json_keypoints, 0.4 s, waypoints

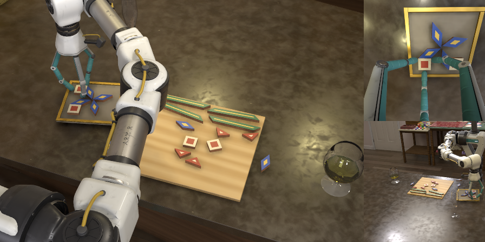R 631 195 848, 0 0 -100, -98 20 0, 37, tips 0 -26 200, 23 14 200, -19 11 198. Base. Camera -238 -502 1820, 64 28 -72, 40 -92 0
{"arm": {"points": [631.1, 194.4, 967.7, 659.2, 189.1, 847.7, 603.0, 200.6, 847.7], "thumb": [0.0, -26.1, 199.7], "index": [23.2, 13.7, 199.7], "middle": [-19.2, 11.0, 197.7]}, "base": [0.0, 0.0, 0.000]}

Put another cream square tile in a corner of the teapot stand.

{"arm": {"points": [630.7, 192.4, 979.8, 660.9, 186.6, 859.8, 600.5, 199.0, 859.8], "thumb": [0.0, -26.9, 199.7], "index": [23.7, 13.7, 199.7], "middle": [-23.6, 13.7, 199.0]}, "base": [-0.1, 0.0, 0.000]}
